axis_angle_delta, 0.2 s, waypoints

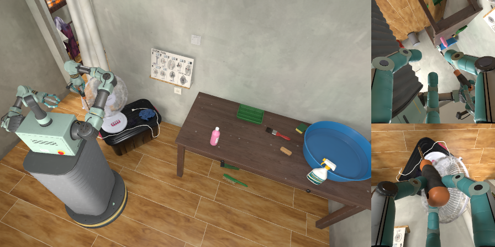R 465 21 413, 5 6 -100, 72 69 8, 26, tips 0 -18 145, 19 12 146, -18 11 146. L 458 272 251, 1 -88 -47, 100 -1 4, 40, tips 0 28 146, 24 -14 147, -24 -14 147. Base. Camera -698 -830 1614, 62 2 -79, 9 -100 4

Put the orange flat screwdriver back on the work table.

right position: 0.0 0.0 0.0; gripper: 1.1; thumb: 0.2 2.0 -1.1; index: -4.3 -1.9 -3.5; middle: 4.2 -1.4 -3.1
left position: 0.0 0.0 0.0; gripper: 4.0; index: 0.0 0.0 0.0; middle: 0.0 0.0 0.0
base: -3.8 -3.8 -1.9
